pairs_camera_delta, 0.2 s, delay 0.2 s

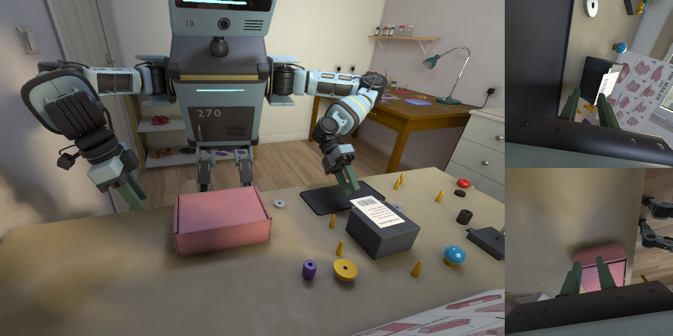R -254 72 541, 28 80 54, -24 -48 84, 28. L 290 61 709, 26 88 -39, 21 -45 -87, 32. Base. Camera 476, 2 -87 -49

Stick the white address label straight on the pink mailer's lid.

R: position x=+0 y=+1 z=+1 rotation rx=+0.1 ry=+0.0 rz=+0.0 | L: position x=+1 y=+3 z=-1 | base forward=+0 left=+0 turn_left=+0.0
